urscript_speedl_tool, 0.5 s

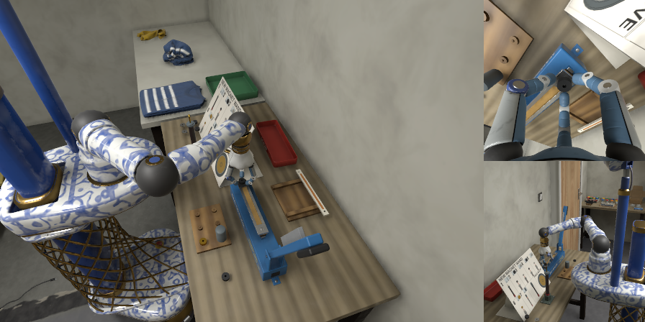R -18 772 709, 0 100 -1, 87 0 49, 32, tips 0 -24 147, 20 11 147, -21 12 146. Base. Camera 1642, -2 69 72, 100 2 0

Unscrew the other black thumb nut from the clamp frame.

speedl(in_tool([0.001, -0.001, 0.005, 0.00, 0.01, 1.74]), a=5)
rq_move(199)
set_thumb([0.000, 0.000, 0.000])
set_index([0.000, 0.000, 0.000])
set_middle([0.000, 0.000, 0.000])
set_base([0.000, 0.000, 0.000])
